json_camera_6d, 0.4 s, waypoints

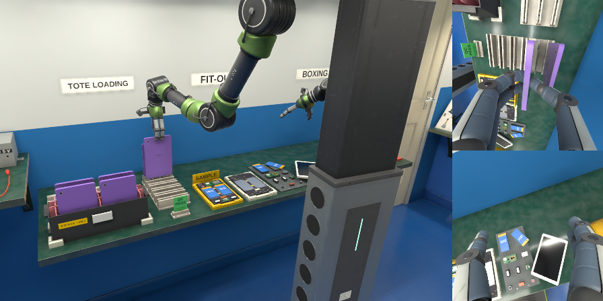R 350 -174 1611, -23 47 85, 96 -1 27, 126, tips 0 -75 146, 12 74 147, -12 74 147. L -303 -60 1417, 3 97 24, -47 -19 86, 2, tips 0 9 144, 12 -10 146, -12 -10 147. Base. Camera 1542, 3 -93 -37
{"right": {"position": [0.350, -0.174, 1.611], "rotation": [-0.136, -0.883, 0.448, 0.964, -0.013, 0.267], "gripper": 0.126, "thumb": [0.000, -0.075, 0.146], "index": [0.012, 0.074, 0.147], "middle": [-0.012, 0.074, 0.147]}, "left": {"position": [-0.303, -0.060, 1.417], "rotation": [-0.880, 0.140, -0.454, -0.474, -0.194, 0.859], "gripper": 0.002, "thumb": [0.000, 0.009, 0.144], "index": [0.012, -0.010, 0.146], "middle": [-0.012, -0.010, 0.147]}, "base": [0.000, 0.000, 0.000]}

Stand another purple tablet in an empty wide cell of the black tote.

{"right": {"position": [0.350, -0.174, 1.611], "rotation": [-0.136, -0.883, 0.449, 0.964, -0.013, 0.267], "gripper": 0.126, "thumb": [0.000, -0.075, 0.146], "index": [0.012, 0.074, 0.147], "middle": [-0.012, 0.074, 0.147]}, "left": {"position": [-0.320, -0.134, 1.358], "rotation": [-0.880, 0.141, -0.454, -0.474, -0.191, 0.859], "gripper": 0.000, "thumb": [0.000, -0.019, 0.127], "index": [0.012, 0.014, 0.134], "middle": [-0.012, 0.013, 0.134]}, "base": [0.000, 0.000, 0.000]}
